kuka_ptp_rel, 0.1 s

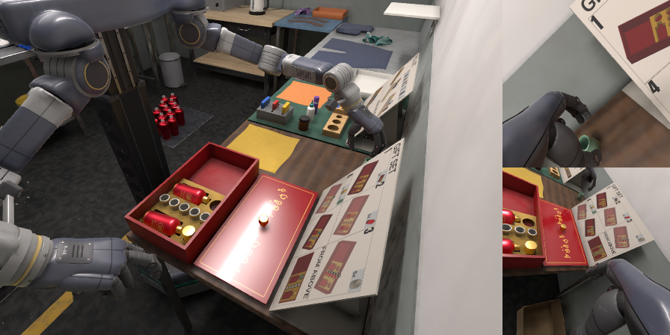R joints 82 69 -56 73 93 -98 -62, 425 -479 203, 0 0 -100, 65 76 0, 96, tips 15 -12 123, 23 106 124, 6 106 125, -10 40 66, -21 39 60. L joints 29 69 -69 57 49 -54 17, 715 197 125, 10 -2 -100, -98 15 -10, 50, tips 15 -14 124, 23 -79 125, 6 -80 126, -10 -40 66, -22 -39 60. Torso joints 578. Base. Camera 715 -550 631, -35 66 -66, 88 47 0

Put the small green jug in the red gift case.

L: PTP_REL {A1 -1.21, A2 0.64, A3 0.77, A4 -4.63, A5 -0.19, A6 1.39, A7 -0.17}
L: GRIP(50.4)
